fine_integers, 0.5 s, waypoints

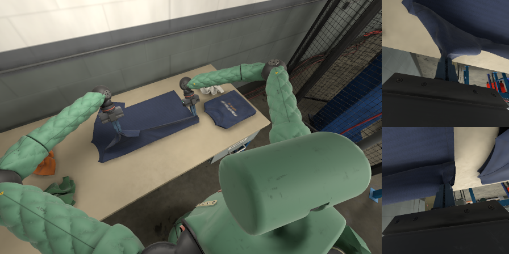R 690 -309 903, -59 0 -81, 1 -100 0, 2. L 735 172 1003, -51 1 -86, -1 -100 0, 3. Base. Camera 125 194 1828, 43 -37 -82, -55 -83 9
68973,-30898,90344,29888,111,-9667,206,73536,17161,100323,-30234,68,8334,315,0,0,0

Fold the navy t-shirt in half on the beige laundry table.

65350,-31044,90677,30724,-24,-6427,0,66895,17431,101386,-30992,-3,5047,0,-1,3,4
